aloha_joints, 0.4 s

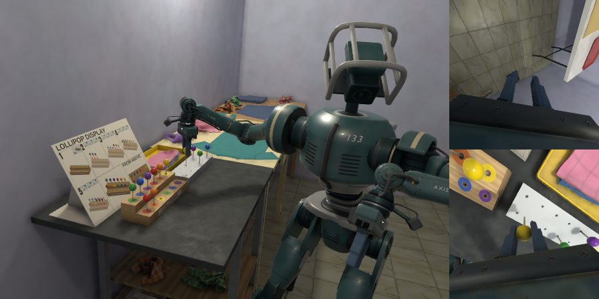R joints -52 51 83 100 -111 116 -12, 130 -646 136, 0 0 -100, -35 -93 0, 25. L joints 95 65 -89 141 61 -83 -12, 409 217 181, 57 0 -82, 82 1 57, 28. Torso joints 354. Base. Camera 1122 424 659, -72 -62 -33, -67 74 7
[1.657, 1.141, -1.560, 2.460, 1.070, -1.450, -0.215, 0.26, -0.908, 0.896, 1.453, 1.739, -1.932, 2.029, -0.205, 0.23, 0.354, 0.000, 0.000, 0.000]

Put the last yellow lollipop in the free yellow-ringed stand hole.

[1.657, 1.142, -1.560, 2.460, 1.071, -1.449, -0.216, 0.26, -0.873, 0.993, 1.318, 1.843, -1.850, 1.996, 0.044, 0.18, 0.354, 0.000, 0.000, 0.000]
